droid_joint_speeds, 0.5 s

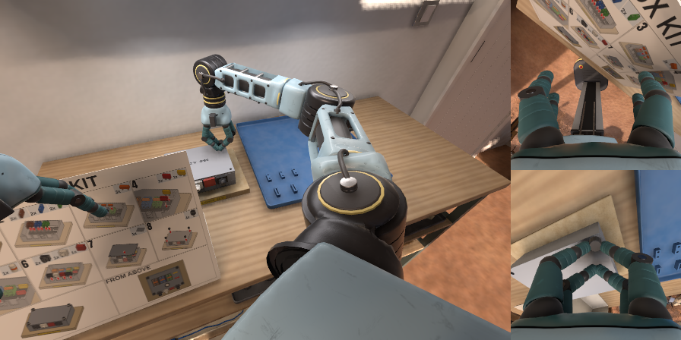R joints 71 72 -66 75 -93 96 -25, 476 -491 96, -4 8 -100, -89 -46 0, 10, tips 19 -13 130, 19 13 130, -19 5 127, -19 -4 127. L joints 115 6 -89 83 -66 96 -12, 409 -52 265, 0 0 -100, 0 -100 0, 112, tips 19 66 131, 19 -66 131, -19 -66 131, -19 66 131. Torso joints 690. Base. Head -59 45. Camera 96 -72 542, 36 -60 -71, -86 -51 0

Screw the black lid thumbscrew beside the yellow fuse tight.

[0.04, 0.02, -0.07, 0.02, 0.00, -0.17, 1.73, 1.00, 0.000, 0.000, 0.000, 0.000, 0.000, 0.000, 0.000, 0.000, 0.000, 0.000, 0.000, 0.000, 0.00, 0.00, 0.00, 0.01, 0.00, -0.01, 0.01, 0.00, 0.000, 0.000, 0.000, 0.000, 0.000, 0.000, 0.000, 0.000, 0.000, 0.000, 0.000, 0.000, 0.003, 0.000, 0.000, 0.000, 0.00, 0.00]
